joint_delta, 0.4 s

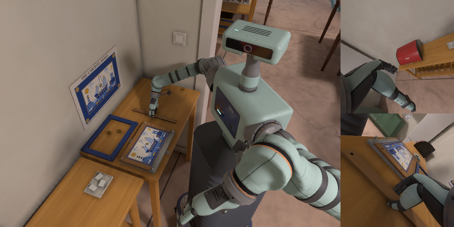R joints -22 57 5 90 115 -65 -59, 261 -478 13, 0 0 -100, 65 76 0, 22, tips 13 21 105, 18 55 106, 4 56 105. L joints -12 114 53 95 140 -105 55, 377 414 575, 0 0 -100, -100 0 0, 81, tips 13 10 103, 18 -89 104, 3 -90 105. Torso joints 332. Base. Camera 511 601 1092, -23 -68 -70, -95 31 0

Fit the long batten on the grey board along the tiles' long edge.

R461547534567523495546485t500507498i500496499m500498499 B500500500
